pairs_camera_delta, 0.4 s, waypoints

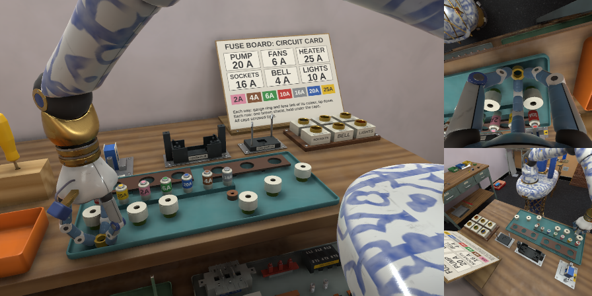R -213 152 521, 4 91 41, -87 -17 46, 17, tips 0 -20 146, 16 10 146, -9 5 146. Base. Camera 371, -4 -90 -43

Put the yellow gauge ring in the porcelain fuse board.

position x=+2 y=-32 z=-12 grip=-15 thumb thumb_x=+0 thumb_y=+9 thumb_z=-4 index index_x=-10 index_y=-7 index_z=-5 middle middle_x=+9 middle_y=-6 middle_z=-5 | base forward=+0 left=+0 turn_left=+0.0
